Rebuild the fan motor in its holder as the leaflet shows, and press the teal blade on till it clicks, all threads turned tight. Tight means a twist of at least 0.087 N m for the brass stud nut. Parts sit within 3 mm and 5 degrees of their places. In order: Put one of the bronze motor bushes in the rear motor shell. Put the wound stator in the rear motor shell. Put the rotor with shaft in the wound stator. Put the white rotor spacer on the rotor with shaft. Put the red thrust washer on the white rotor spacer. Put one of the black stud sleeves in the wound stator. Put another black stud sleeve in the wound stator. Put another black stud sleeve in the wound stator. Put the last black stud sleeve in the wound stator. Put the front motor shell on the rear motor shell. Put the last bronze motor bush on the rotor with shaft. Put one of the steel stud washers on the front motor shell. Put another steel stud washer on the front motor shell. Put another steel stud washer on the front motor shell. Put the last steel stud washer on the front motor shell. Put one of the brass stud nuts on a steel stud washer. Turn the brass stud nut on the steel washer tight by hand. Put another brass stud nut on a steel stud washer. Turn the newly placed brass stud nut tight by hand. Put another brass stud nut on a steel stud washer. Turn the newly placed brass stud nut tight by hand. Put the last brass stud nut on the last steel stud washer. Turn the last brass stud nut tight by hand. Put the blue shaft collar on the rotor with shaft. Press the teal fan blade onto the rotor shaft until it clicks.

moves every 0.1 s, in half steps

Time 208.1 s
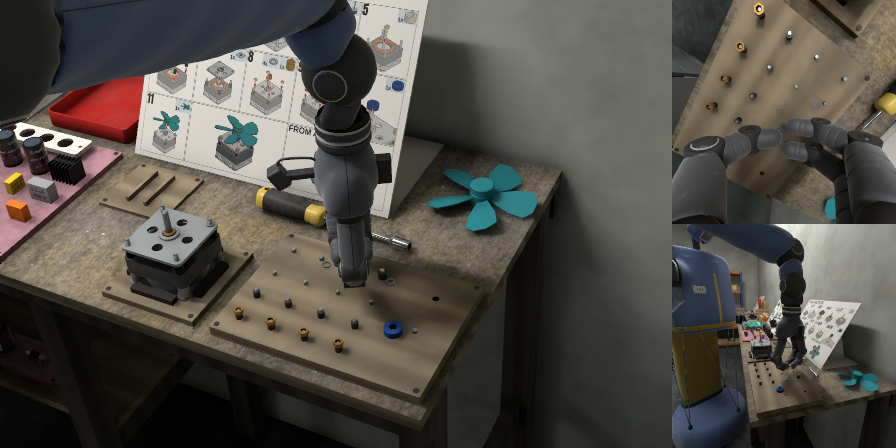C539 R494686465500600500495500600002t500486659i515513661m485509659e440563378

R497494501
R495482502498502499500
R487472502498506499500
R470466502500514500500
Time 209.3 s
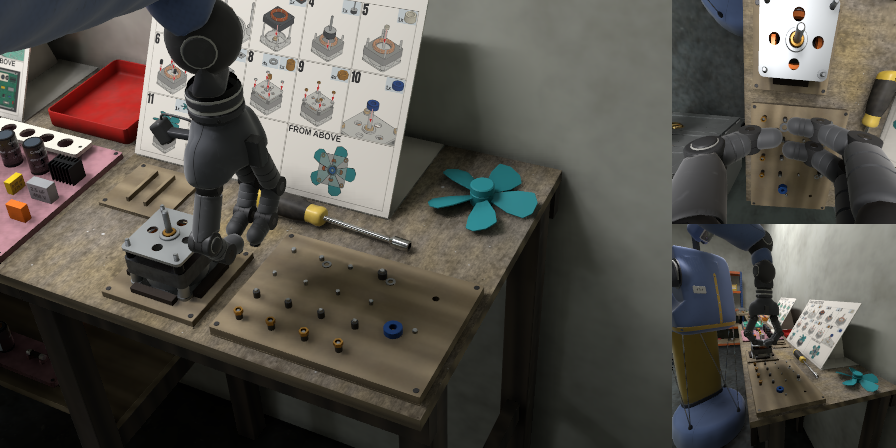C539 R460673464501600500548500587002t500486659i515513661m485509659e432552365

R435484499501530503500
R445490500499524502500
R457496504499520502500
R467504502499516502500i500496497
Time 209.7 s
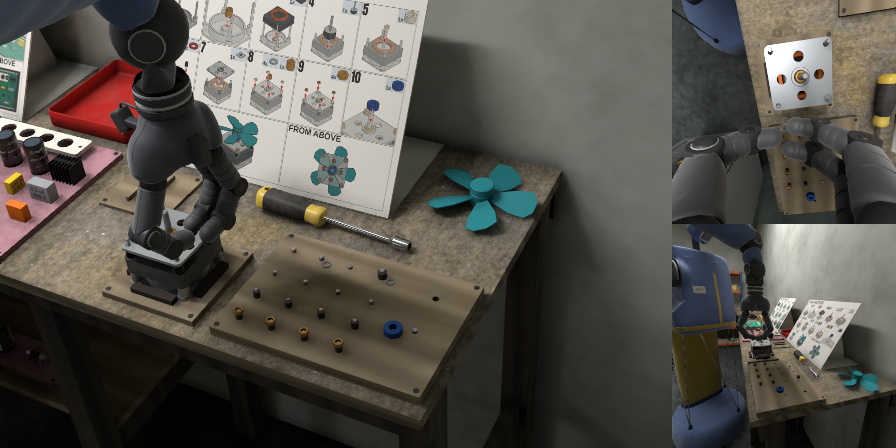C539 R448671463501600500564500576002t500486659i515513661m485509659e431552362

R477508501499510502500
R486510501
R493508501502502501500
R497506501
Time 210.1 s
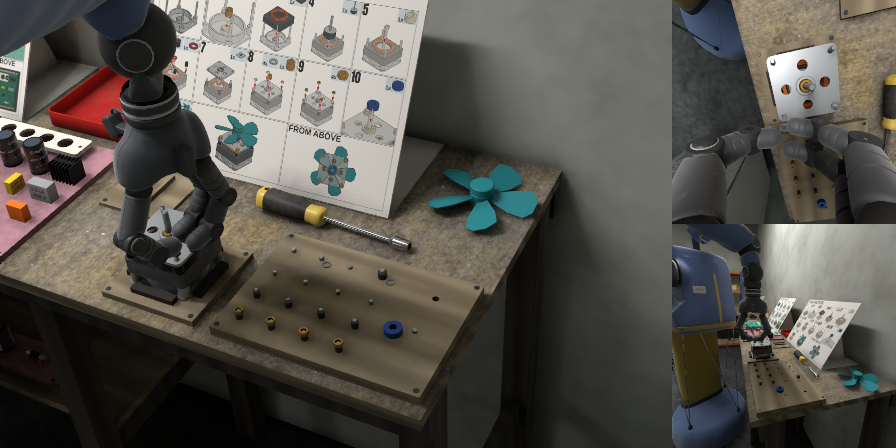C539 R445674463500600500568500573002t500486659i515512660m485509659e432554362

R497504501
R498502504
R498500504
hold
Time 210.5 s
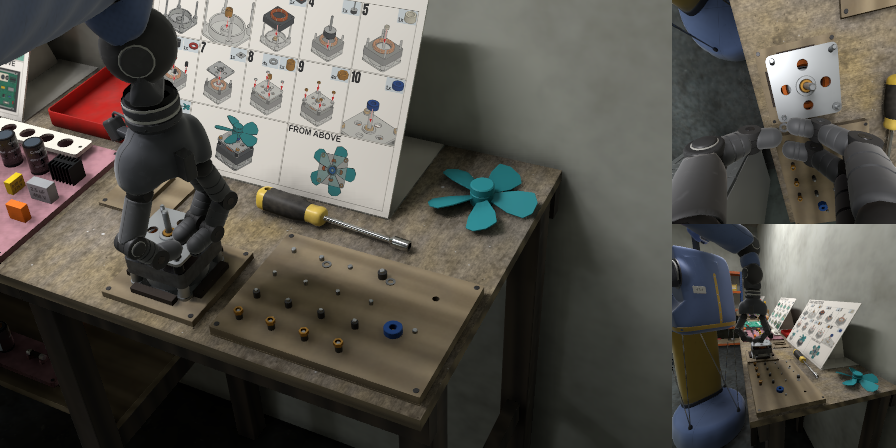C539 R445675463500600501568500573002t500486659i515512660m485509659e432555361

hold
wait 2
R497498501498500499500
hold
hold
